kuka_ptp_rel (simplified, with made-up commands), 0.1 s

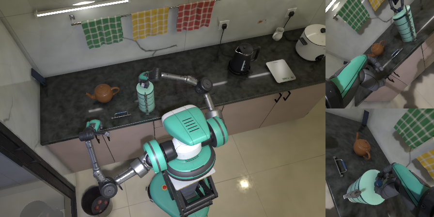R joints 121 13 -71 81 77 -89 45, 552 71 1111, 0 0 -100, 92 39 0, 16, tips 15 30 124, 23 60 125, 6 61 125, -10 42 56, -22 41 51. L joints -45 74 106 111 110 -95 -10, 357 446 1105, 9 -3 -100, -92 39 -9, 25, tips 15 -27 124, 24 -67 126, 6 -66 125, -10 -40 66, -22 -39 60. Torso joints 162. Base. Camera -447 374 2518, 48 -21 -85, -41 -91 -1

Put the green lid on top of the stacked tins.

R: PTP_REL {A1 -0.18, A2 0.15, A3 -0.05, A4 0.23, A5 -0.09, A6 0.09, A7 0.06}
R: GRIP(1.0)
L: PTP_REL {A1 -0.03, A2 0.09, A3 -0.03, A4 -0.08, A5 -0.03, A6 0.03, A7 0.00}
L: GRIP(24.4)
